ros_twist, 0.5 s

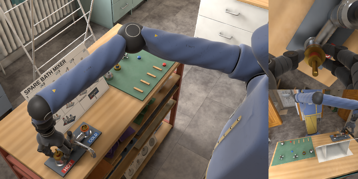R 780 317 78, 0 0 -100, -90 -44 0, 30, tips 0 -26 176, 15 26 177, -15 26 177. Base. Camera 175 694 1192, 33 -58 -74, -88 -48 -1

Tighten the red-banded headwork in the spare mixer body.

twist: {linear: {x: 0.000, y: -0.002, z: 0.002}, angular: {x: -0.01, y: 0.00, z: -1.08}}
gripper: {position: 0.015}
thumb: {thumb_x: 0.000, thumb_y: 0.000, thumb_z: 0.000}
index: {index_x: 0.000, index_y: 0.000, index_z: 0.000}
middle: {middle_x: 0.000, middle_y: 0.000, middle_z: 0.000}
cmd_vel: {linear: {x: 0.000, y: 0.000}, angular: {z: 0.000}}
